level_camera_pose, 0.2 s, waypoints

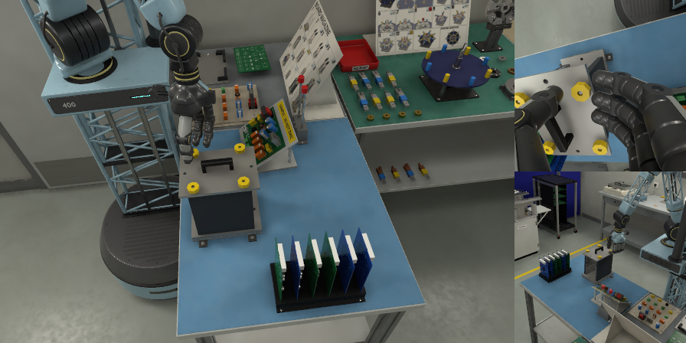R -192 690 730, -3 99 -16, 17 16 97, 40, tips 0 -65 176, 30 -2 168, 0 -2 169, -30 -2 169. Base. Camera 928, -3 75 66, 100 4 0
R452673432497599484517516597040t500500500i500500500m500500500r500500500 B500500500

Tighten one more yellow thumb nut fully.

R452675431497599484518516597040i500499500
